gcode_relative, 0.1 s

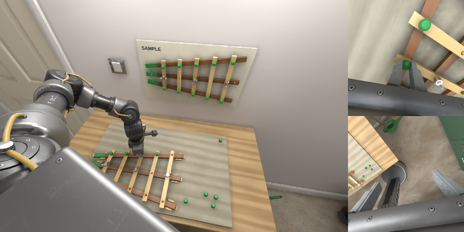R 454 -358 539, 0 0 -100, 0 -100 0, 110. L 380 416 52, 0 0 -100, -76 -65 0, 16. Base. Head 33 47. Camera 118 44 781, 58 37 -73, 54 -84 0

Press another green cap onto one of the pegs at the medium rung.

T2 G91 G1 X0.0 Y0.0 Z0.0 A0.0 B0.0 C0.0 S0.0
